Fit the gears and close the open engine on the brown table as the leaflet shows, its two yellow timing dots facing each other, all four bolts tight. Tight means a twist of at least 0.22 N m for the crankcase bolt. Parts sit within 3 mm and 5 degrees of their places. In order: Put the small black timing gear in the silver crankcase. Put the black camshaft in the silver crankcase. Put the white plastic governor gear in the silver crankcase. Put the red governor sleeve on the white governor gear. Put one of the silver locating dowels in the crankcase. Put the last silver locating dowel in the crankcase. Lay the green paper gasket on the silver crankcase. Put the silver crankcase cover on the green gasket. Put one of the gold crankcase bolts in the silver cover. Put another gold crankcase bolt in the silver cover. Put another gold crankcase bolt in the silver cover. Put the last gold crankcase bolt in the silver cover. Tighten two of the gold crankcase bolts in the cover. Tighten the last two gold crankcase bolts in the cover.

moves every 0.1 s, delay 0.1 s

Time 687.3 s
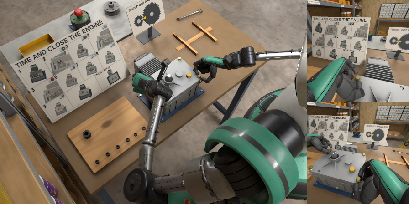C560 R552730413459582461431501573012t518528607i518565608m507544574r490540566l479539560e673679413 L496730409513581557598500479011t517472606i517434607m506457574r490460566l478461560e503694291

R498498504500470501500t500503500i500497500 L501501498499466501500t500497500i500502500e527519530
R498497503500480501500t500505500i501495500 L501502499499478500500t500495500i500505500
R499498502
R500500500499498500500t500503500i501495500 Li500505500
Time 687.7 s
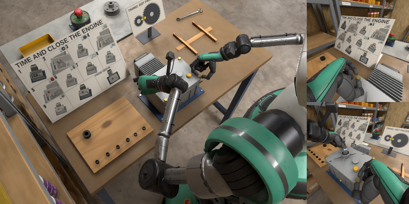C560 R552729414472582451413500550005t518532607i518561608m507544574r490540566l479539560e670673419 L496730409495581558600500510005t517468606i518438608m506457574r490460566l478461560e510699299

R500500500i500495500 Li500505500
Rt500502500i500495500 L500500499t500499500i501505500
Rt500502500i500501500 Lt500498500i501505500
Ri500501499 Lt500499499i500503499
Rt500505496i501492496m500500499r500500499l500500499 Lt501491495i501509494m500500498r500500498l501500498
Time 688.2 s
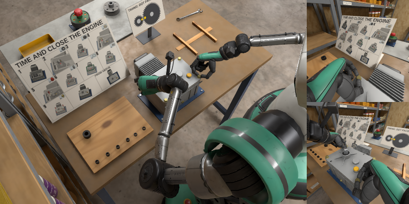C560 R552729414472582450413500550002t518535607i518559608m507544574r490540566l479539560e670673419 L496730408494582557599500510002t517466606i518442609m506457574r490460566l478461560e510699299

Rt500504497i501493497m500500497r500500497l500500498 Lt502485491i503515489m500500497r500500497
R500500500500502500500t500503498l501500497 L501500500500502500500t502483490i504517488m500500497l501500497
R502501499500512500500i501493497m500500497r500500498l501501498 L500500501500512500500t502482490i504519488m500500497r500500497
R502501497500523500500t501505497r499501498l500501498e511513485 L499500502500524500500i504519487m500500497r500500497l501500497
R503502497500530500500t501506497 L498500502500533500500m500500497
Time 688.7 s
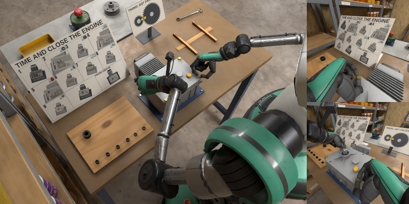C560 R552729414469582452416500555002t518534606i518558608m507544570r491540563l479539557e670673418 L496730409498582558600500504001t517465606i518442608m506457570r491460563l479461557e509698298

R502502497500533500500t501506497i502492496m500500499r500501498 L498500502499536500500m500500497r500500497l500500498e472475476
R502502497500534500500t501506497i502490495e501538466 L499501503499537500500t503482489m500500497l500500498
R502502497500535500500t500507497i502490494m500500499l501500499 L500501503500537500500t503483490i504518488m500500497r499499497l500500498
R501502497500535500500i502489494m500500499 L500501503500536500500m500500497l500499498
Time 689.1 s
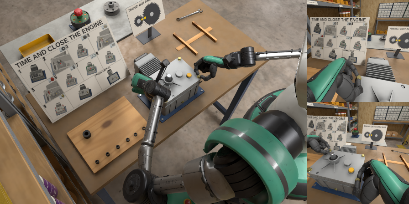C560 R552729414451582470447500585001t518535605i519559609m507544569r490541561l478540556e674684408 L496730409524582551591500458001t517465606i518442608m506457566r491460559l479461554e498689288

R501502498500534500500t500508496m500500499r500500499 L501502503500535499500t503482490i504519487m500499498
R501501498500532500500i502488493m500500499l500500499e474534466 L501502502500533499500r500499499l500499499
R500501498500530500500t501509496m500500499 L501502502500531500500m500499499l500499499
R500501498500530500500t501510495i500488492m500500499r499501499 L501502503500531500500
